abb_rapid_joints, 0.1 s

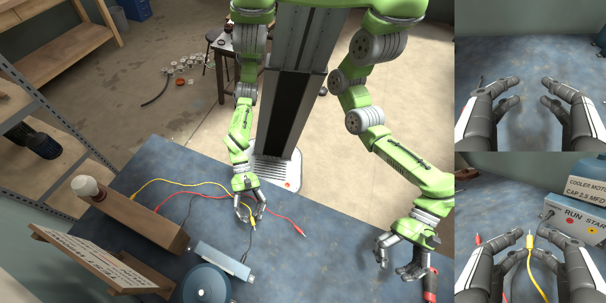R joints -2 -41 76 73 41 -63 80, 591 -100 897, 77 35 -53, 41 -91 -1, 21, tips 18 -19 147, 18 19 147, -18 8 143, -18 -10 143. L joints 26 -14 74 46 63 -80 64, 658 309 909, 76 -29 -58, -36 -93 0, 35, tips 18 26 147, 18 -26 147, -18 -26 146, -18 26 146. Torso joints 632. Base. Camera 793 -118 1594, -53 -14 -84, -20 98 -3
T_ROB_R: MoveAbsJ [-1.6,-41.5,75.6,73.3,41.2,-62.9,80.0], vmax, fine, tool0;
T_ROB_R: g_MoveTo 21.4;
T_ROB_R: Set_thumb [18.4,-18.7,147.0];
T_ROB_R: Set_index [18.4,18.7,146.7];
T_ROB_R: Set_middle [-18.4,7.9,143.0];
T_ROB_R: Set_ring [-18.4,-10.1,143.0];
T_ROB_L: MoveAbsJ [25.6,-13.5,73.8,46.3,62.8,-80.4,64.2], vmax, fine, tool0;
T_ROB_L: g_MoveTo 35.3;
T_ROB_L: Set_thumb [18.3,25.6,146.9];
T_ROB_L: Set_index [18.4,-25.7,146.6];
T_ROB_L: Set_middle [-18.4,-25.9,146.4];
T_ROB_L: Set_ring [-18.4,25.9,146.5];
Set_torso [632.4];
Set_base [0.0,0.0,0.0];

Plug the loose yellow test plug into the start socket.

T_ROB_R: MoveAbsJ [-3.9,-42.1,76.5,73.0,26.9,-58.3,92.6], vmax, fine, tool0;
T_ROB_R: g_MoveTo 21.8;
T_ROB_R: Set_thumb [18.4,-18.8,147.0];
T_ROB_R: Set_index [18.4,18.5,146.5];
T_ROB_R: Set_middle [-18.4,-9.5,133.1];
T_ROB_R: Set_ring [-18.4,7.6,133.4];
T_ROB_L: g_MoveTo 35.5;
T_ROB_L: Set_thumb [18.3,25.7,146.9];
T_ROB_L: Set_index [18.4,-25.9,146.5];
T_ROB_L: Set_middle [-18.4,-26.0,146.3];
T_ROB_L: Set_ring [-18.4,26.3,146.7];
Set_base [0.1,0.0,0.0];
